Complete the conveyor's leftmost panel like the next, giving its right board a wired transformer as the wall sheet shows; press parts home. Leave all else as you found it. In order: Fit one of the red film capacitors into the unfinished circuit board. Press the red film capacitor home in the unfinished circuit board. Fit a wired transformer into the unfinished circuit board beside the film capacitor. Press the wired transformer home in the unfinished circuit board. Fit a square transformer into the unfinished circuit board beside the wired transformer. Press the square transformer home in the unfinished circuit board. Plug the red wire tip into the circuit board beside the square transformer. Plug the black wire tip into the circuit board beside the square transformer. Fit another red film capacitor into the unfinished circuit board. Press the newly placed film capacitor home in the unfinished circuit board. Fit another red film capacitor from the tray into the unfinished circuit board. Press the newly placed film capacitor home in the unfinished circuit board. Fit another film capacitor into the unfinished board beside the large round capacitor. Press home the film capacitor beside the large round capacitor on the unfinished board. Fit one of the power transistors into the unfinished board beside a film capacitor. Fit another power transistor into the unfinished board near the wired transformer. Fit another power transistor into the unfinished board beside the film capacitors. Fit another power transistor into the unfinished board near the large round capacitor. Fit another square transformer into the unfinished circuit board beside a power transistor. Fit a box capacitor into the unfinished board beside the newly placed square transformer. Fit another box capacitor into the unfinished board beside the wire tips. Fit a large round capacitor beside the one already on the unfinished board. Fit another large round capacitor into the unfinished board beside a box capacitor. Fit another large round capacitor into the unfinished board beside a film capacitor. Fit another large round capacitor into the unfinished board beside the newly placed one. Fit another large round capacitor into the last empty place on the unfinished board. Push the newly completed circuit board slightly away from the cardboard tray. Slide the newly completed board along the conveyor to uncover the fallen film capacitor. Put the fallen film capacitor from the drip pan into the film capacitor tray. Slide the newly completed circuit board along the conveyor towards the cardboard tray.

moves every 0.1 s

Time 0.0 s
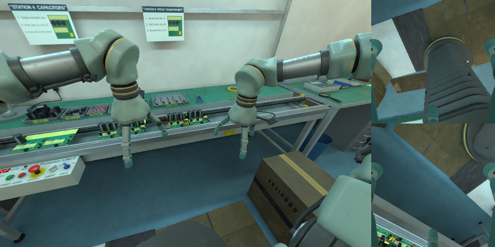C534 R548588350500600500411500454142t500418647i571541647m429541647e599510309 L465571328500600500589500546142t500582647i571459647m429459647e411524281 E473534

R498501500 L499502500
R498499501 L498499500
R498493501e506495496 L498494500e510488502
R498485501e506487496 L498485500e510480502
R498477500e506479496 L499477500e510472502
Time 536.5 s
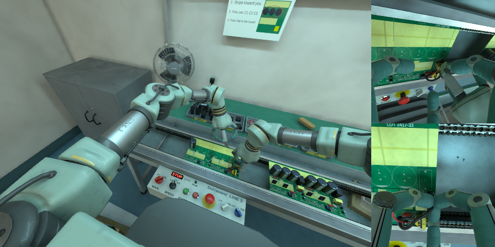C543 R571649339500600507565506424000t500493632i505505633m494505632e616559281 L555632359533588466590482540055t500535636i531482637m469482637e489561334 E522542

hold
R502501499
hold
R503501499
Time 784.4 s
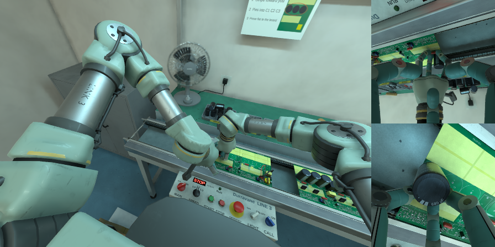C543 R549646349506600508593498463010t500476646i506503646m493504646e596561292 L527616325534584541407526524036t500526633i523487632m478487633e471524332 E522542

R502502497500502500500
R502502497500502500500
R502503498500503500500
R502503498500503500500
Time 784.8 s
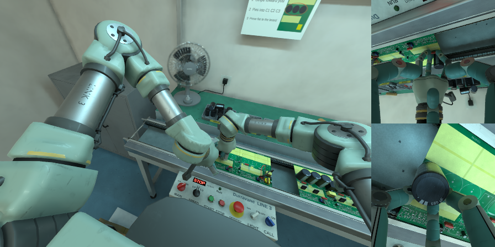C543 R549646349505600508592498460010t500476646i506503646m493504647e596561292 L527616325534584541407526524036t500526633i523487632m478487633e471524332 E522542

R502502498500503499500
R502502498500503499500
hold
hold
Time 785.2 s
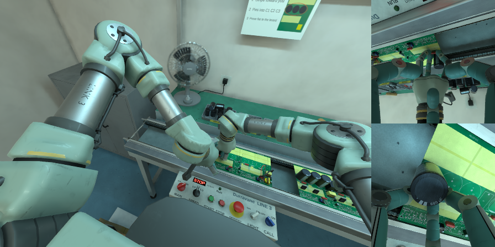C543 R549646349506600507590498457010t500476646i506503646m493504647e596561292 L527616325534584541407526524036t500526633i523487632m478487633e471524332 E522542

R502503498500500500500
hold
hold
R502502498500498500500
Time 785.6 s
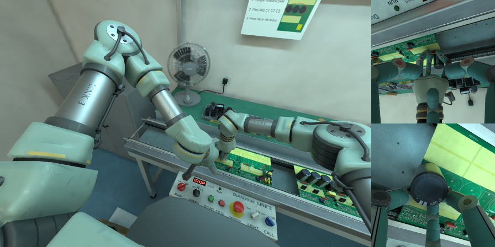C543 R549646349506600507590498457010t500476646i506503646m493504647e596561292 L527616325534584541407526524036t500526633i523487632m478487633e471524332 E522542

R502502498500497500500
R502502498500496500500
R502502498500496500500t499512495
R502502498500496499500t499512495
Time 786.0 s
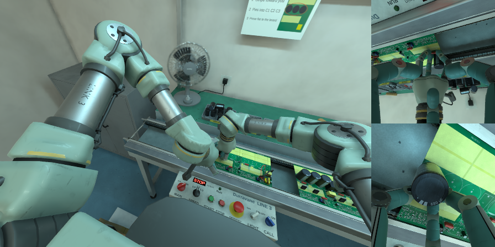C543 R549646349505600508592498461010t500476646i505503646m493504647e596561292 L527616325534585541407526524036t500526633i523487632m478487633e471524332 E522542

R502502498500497499500t499512495i492491494
R502502497500497499500
R502502497500497500500
hold
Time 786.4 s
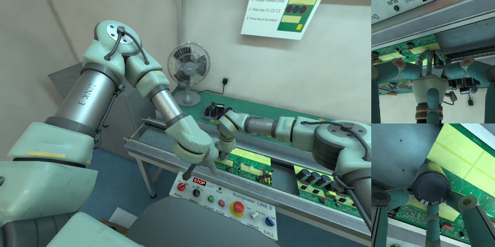C543 R549646349505600508594498465010t500476646i505502645m492504647e596561292 L527616325534584541407526524036t500526633i523487632m478487633e471524332 E522542

R502502498500498500500
hold
hold
hold
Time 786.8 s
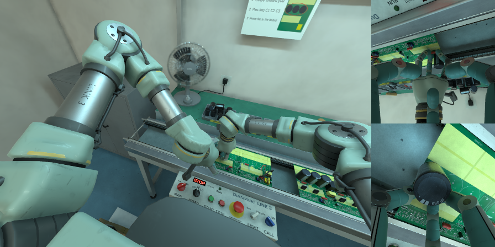C543 R549646349505600508594498466010t500476646i505502645m492504647e596561292 L527616325534584541407526524036t500526633i523487632m478487633e471524332 E522542

L504506504497493499500
L505511508494486497500
Ri494492495m508491494 L506516510493481496500
L505516511493480496500
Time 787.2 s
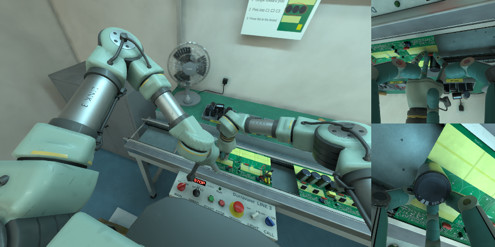C543 R549646349505600508594498466010t500476646i505502645m492504647e596561292 L528619328531586540405530509036t500526633i523487632m478487633e471528333 E522542

L506516510493480496500
L506515510493480496500
L506516510493480496500
L506515510494480496500
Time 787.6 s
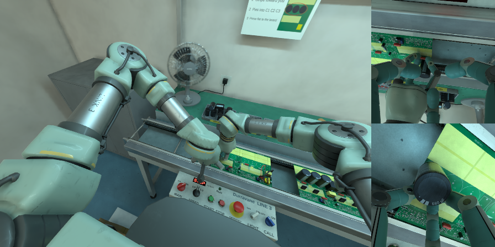C543 R549646349505600508594498466010t500476646i505502645m492504647e596561292 L529625331525588540408535482036t500526633i523487632m478487633e472535335 E522542

L505516510494480496500
L506516510495480496500
L505516510495479496500
L506515509495480496500
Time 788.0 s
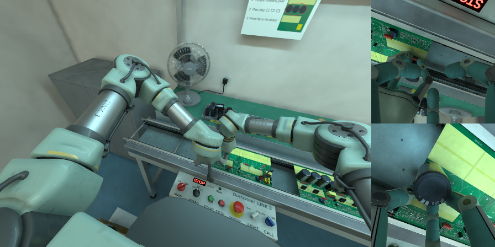C543 R549646349505600508594498466010t500476646i505502645m492504647e596561292 L530630335520590539416537459036t500526633i523487632m478487633e473543336 E522542

L505513508496483497500
L504510506497487498500
L503506503
L502503501500497499500
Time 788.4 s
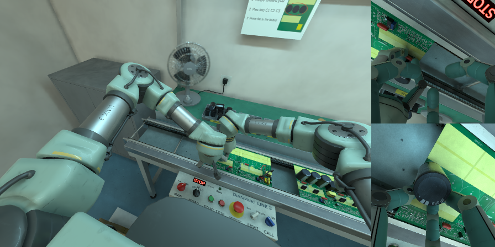C543 R549646348505600508594498466010t500475646i505502645m492504647e596561291 L531634337516591538429537441036t500526633i523487632m478487633e474547337 E522542

hold
L501501499500500500500
hold
L502501500
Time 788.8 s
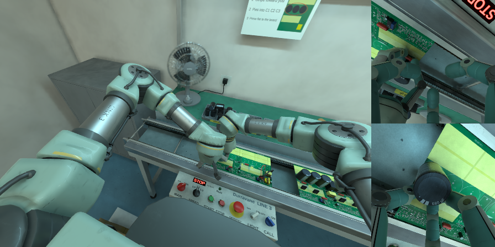C543 R549646349505600508594498466010t500475646i505502645m492504647e596561291 L531634337516591539429538440036t500526633i523487632m478487633e474548337 E522542

hold
R502501498
hold
R502500498500497500500
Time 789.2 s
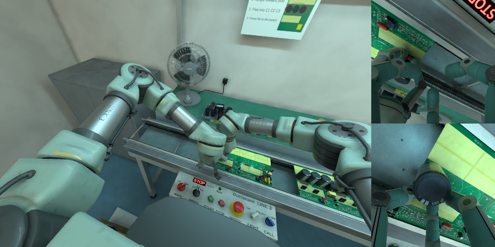C543 R549646348505600508594498466010t500475646i505502645m492504647e596561291 L531634338516591539429538440036t500526633i523487632m478487633e474548337 E522542

R503501498500494500500
R503501498500491500500
R503501498500492500500t499509497i497494497m506494495
R502501498500494500500
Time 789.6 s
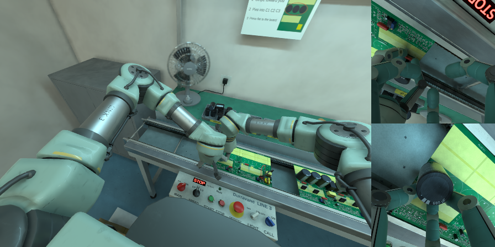C543 R549646349504600508597498476010t500475646i505502646m492504647e597561291 L531634337516591539429538440036t500526633i523487632m478487633e474548337 E522542

R502502498m506494496
hold
R502503498
hold
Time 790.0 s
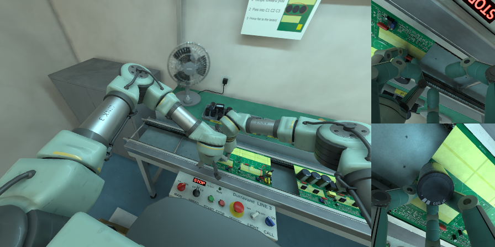C543 R549646349504600508597498477011t500475647i506502646m492504647e597561291 L531634338516591539429538440036t500526633i523487632m478487633e474548337 E522542

hold
Rt499511496i495493496m508493495
Rt499512495i494493495m509493494
Rt499513495i493492494m510492493
Rt499512495
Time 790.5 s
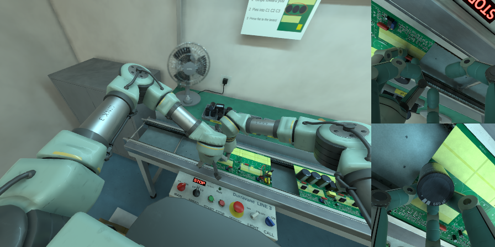C543 R549646349504600508597498477010t500476646i505502645m493504647e597561291 L531634338516591539429538440036t500526633i523487632m478487633e474548337 E522542

Rt499512496i493492495
Rm509491494
R503502498
R503502499
hold
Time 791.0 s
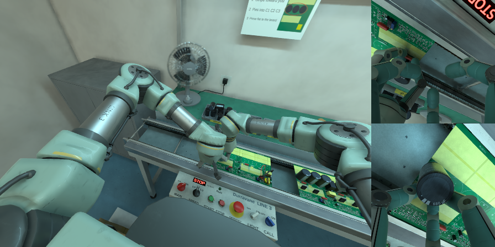C543 R549646349504600509597498477010t500475647i505502645m493504647e597561291 L531634338516591539429538440036t500526633i523487632m478487633e474548337 E522542

hold
hold
Rt499512495i494493495m508491494
R502503499
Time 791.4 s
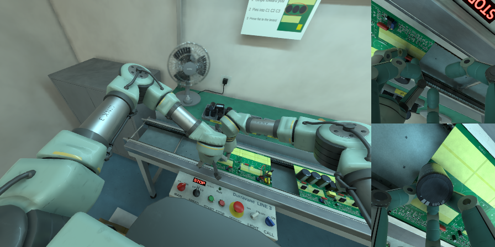C543 R549646349504600508597498477010t500475647i505502646m493504647e597561291 L531634338516591539429538440036t500526633i523487632m478487633e474548337 E522542

hold
R502502499500500499500
R502502498
hold
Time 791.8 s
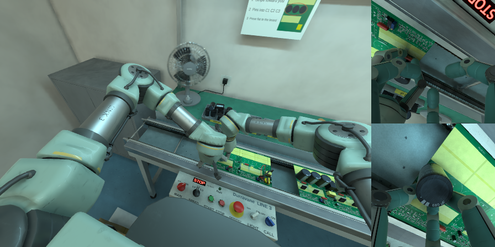C543 R549646349504600508597498477010t500476646i505502645m492504647e596561292 L531634338516591539429538440036t500526633i523487632m478487633e474548337 E522542

hold
hold
R503501498
R503501498500502500500
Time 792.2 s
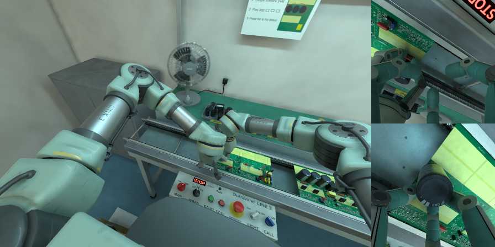C543 R549646349504600508597498477010t500476646i505502645m492504647e596561292 L531634338516591539429538440036t500526633i523487632m478487633e474548337 E522542

R503501498500503500500
Rt500509497i497495497m506494496
hold
R501502498
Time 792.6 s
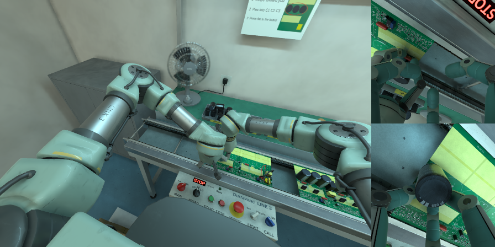C543 R550646349504600508597498475010t500475647i506501646m492504647e597561291 L531634337516591539429538440036t500526633i523487632m478487633e474548337 E522542

Rt500511496i496496497
R502502498
hold
R502502498
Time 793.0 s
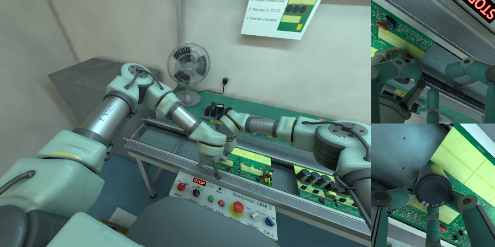C543 R550646349504600508597498475010t500476646i506501646m492504647e596561291 L531634337516591539429538440036t500526633i523487632m478487633e474548337 E522542

hold
Rt500509496i495497497m507493495
hold
hold
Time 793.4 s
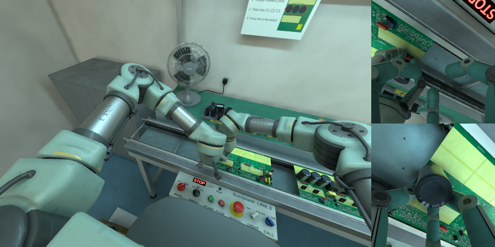C543 R549646349504600508597498475010t500476646i506502646m492505647e596561291 L531634338516591539429538440036t500526633i523487632m478487633e474548337 E522542

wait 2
R502502498
R502503498
Ri495498497m507492495
hold
Rt500511496i492497496m507491495
Ri491496495m508490494
Rt500512496m509490494
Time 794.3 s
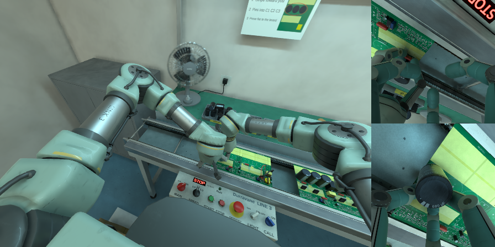C543 R549646349504600508597498475010t500476646i505502645m492505647e596561292 L531634338516591539429538440036t500526633i523487632m478487633e474548337 E522542

hold
R502502498
R502501498t500509497i494497497m507492496
Rt500503499i498499499m502497499
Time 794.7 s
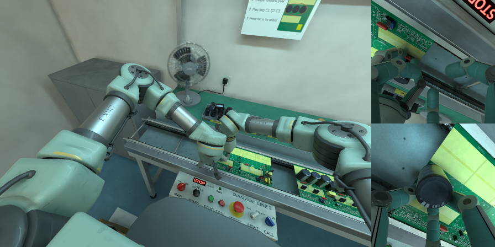C543 R549646349504600508597498475010t500476647i505502645m492505647e596561292 L531634338516591539429538440036t500526633i523487632m478487633e474548337 E522542

Rt500499500i501500500m499500500
Rt500498500i502501500m498501500
Rt500497500i503502500m497502500
Rt500496500i504502500m496502500
